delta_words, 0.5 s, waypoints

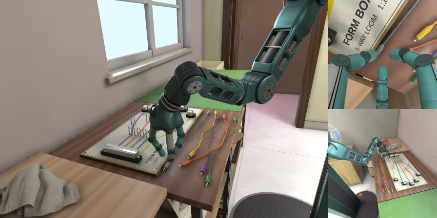R -9 351 525, 1 100 0, 93 -1 -37, 26, tips 0 -20 153, 19 11 152, -19 11 152. Base. Camera 400, -2 37 93, 100 7 0

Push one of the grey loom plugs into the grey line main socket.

R left 6 down 13 near 3 cw 4 close 17t500510500i493496500m507496500
